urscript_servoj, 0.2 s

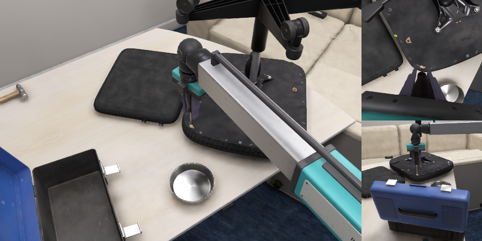R joints 3 88 363 0 -88 -101, 931 -39 146, 0 0 -100, -99 -15 0, 32. Torso joints 685. Camera 239 413 1070, 56 -33 -76, -54 -84 -3
servoj([0.0457, 1.5347, 0.363, 0.0044, -1.5341, -1.7705])
rq_move(192)
set_torso([0.685])

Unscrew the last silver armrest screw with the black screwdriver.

servoj([0.0457, 1.5314, 0.363, 0.0044, -1.5326, -2.1805])
rq_move(255)
